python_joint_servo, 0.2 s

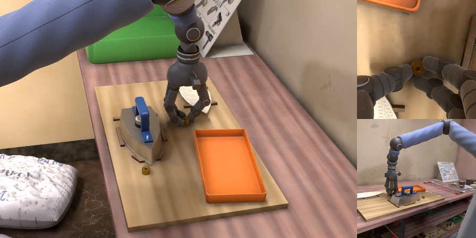R joints 123 21 -126 107 -59 23 1, 740 -62 39, 0 1 -100, -99 15 0, 5, tips 0 -17 176, 15 18 178, -15 5 175. Torso joints 546. Base. Camera 221 -1218 830, 34 78 -53, 93 -38 3
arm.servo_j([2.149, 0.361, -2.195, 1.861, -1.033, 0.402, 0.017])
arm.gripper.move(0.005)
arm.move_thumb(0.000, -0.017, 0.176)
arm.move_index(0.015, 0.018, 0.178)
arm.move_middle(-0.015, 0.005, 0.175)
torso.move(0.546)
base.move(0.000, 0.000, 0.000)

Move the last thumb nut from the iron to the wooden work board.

arm.servo_j([2.150, 0.362, -2.195, 1.862, -1.033, 0.401, 0.017])
arm.gripper.move(0.000)
arm.move_thumb(0.000, -0.014, 0.175)
arm.move_index(0.015, 0.013, 0.176)
arm.move_middle(-0.015, 0.004, 0.175)
